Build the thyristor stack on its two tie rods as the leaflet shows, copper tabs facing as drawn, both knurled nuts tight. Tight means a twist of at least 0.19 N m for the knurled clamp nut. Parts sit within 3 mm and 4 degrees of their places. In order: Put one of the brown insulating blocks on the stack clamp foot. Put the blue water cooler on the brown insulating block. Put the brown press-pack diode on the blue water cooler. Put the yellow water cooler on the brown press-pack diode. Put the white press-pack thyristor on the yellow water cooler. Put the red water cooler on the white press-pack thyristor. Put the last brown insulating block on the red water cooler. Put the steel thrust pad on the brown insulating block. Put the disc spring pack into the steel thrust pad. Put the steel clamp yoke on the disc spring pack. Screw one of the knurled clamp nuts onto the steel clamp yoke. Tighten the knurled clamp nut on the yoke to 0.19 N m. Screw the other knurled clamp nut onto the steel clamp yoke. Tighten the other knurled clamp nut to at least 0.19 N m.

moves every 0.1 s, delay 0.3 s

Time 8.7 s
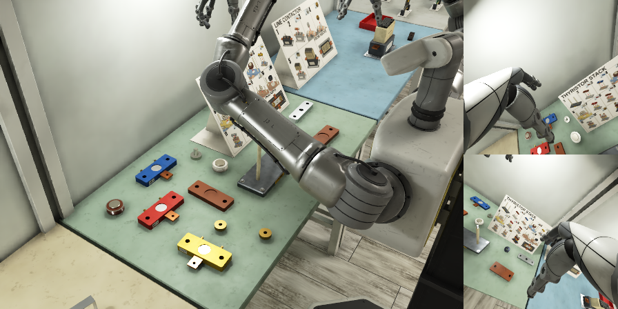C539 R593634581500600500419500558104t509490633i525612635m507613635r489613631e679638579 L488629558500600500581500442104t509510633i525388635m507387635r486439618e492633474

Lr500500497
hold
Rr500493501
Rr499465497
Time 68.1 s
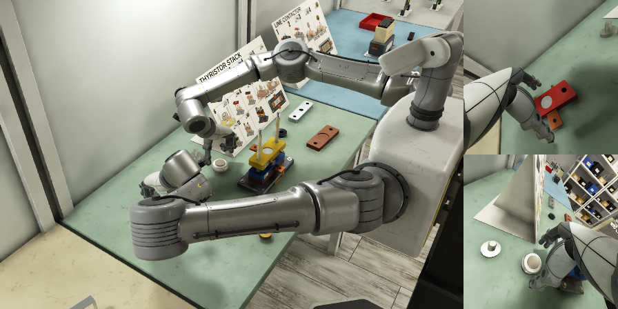C539 R484733541500600500573500568081t511502634i525600635m507599635r489543572e541652548 L444737488500600500579500438104t509510633i526387635m507387635r489456571e463655388

R502509501t501505500i500494500m500495500
R502516501t501505500m500495500
R502520501t501505500i500494500m500495500
R502517500t501505500i500495500m500495500
R502511499t501505500i500495500m500495500
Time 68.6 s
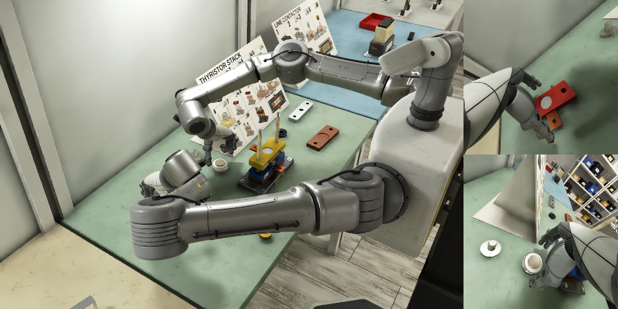C539 R485735541500600500573500568076t511505634i525596635m507597635r489543572e541654548 L444737488500600500579500438104t509510633i526387635m507387635r489456571e463655388

Rt501505500i500495500m500495500
Rt501505500i500495500m500495500
R501499501t501504500i500495500m500495500
Rt501504500i500495500m500495500
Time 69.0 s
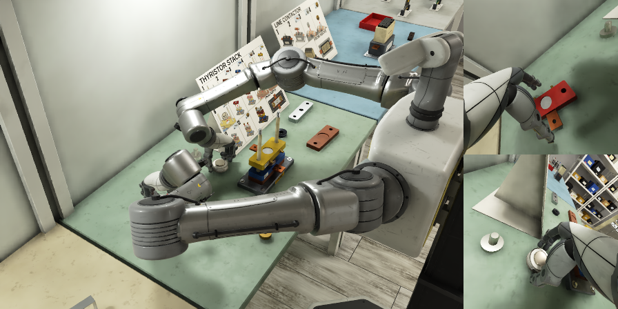C539 R485743541500600500573499568064t512511634i525590635m507591635r489543572e540658547 L444737488500600500579500438104t509510633i526387635m507387635r489456571e463655388

Rt501504500i500495500m500495500
Rt501504500i500495500m501500500
Rt500499500i501500500m500501500
Rt501516498i499493499m500492498r500500498
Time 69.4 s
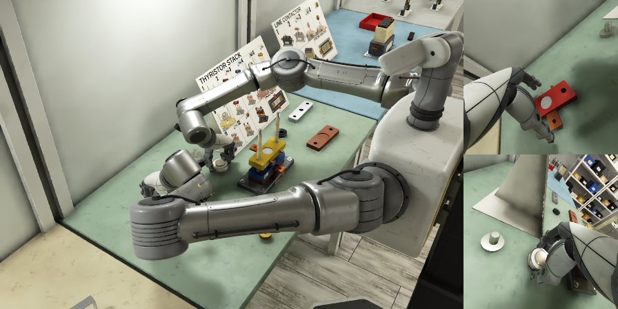C539 R485743541500600500573500568053t513516634i525584635m507585635r489543572e540659547 L444737488500600500579500438104t509510633i526387635m507387635r489456571e463655388

Rt503533492i498484497m499483495r500500497
Rt505546484i498477494m499477492r500500497
R502499500t504544484r500500497
Rt505545483i498475493m500476492r500500497
Rt505544484r500500497
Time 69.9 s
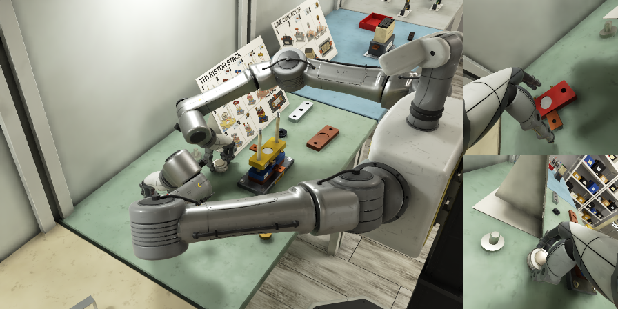C539 R485743541500600500573500568047t513519634i525581635m507583635r489543570e540659547 L444737488500600500579500438104t509510633i526387635m507387635r489456571e463655388

Rt505544484r500500497
Rt505545483r500501497
Rt505545483r500501497
Rt505545483r500501497
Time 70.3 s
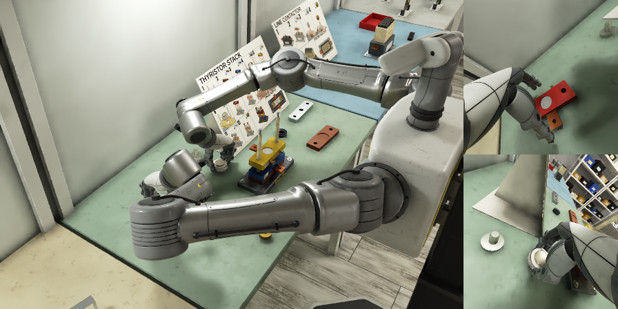C539 R485743541500600500573500568045t514520634i527580635m507582635r489543566e540659547 L444737488500600500579500438104t509510633i526387635m507387635r489456571e463655388

Rt505545483
R502499501t505545483r500501498
Rt505545483
R502500501t505545483r500502499
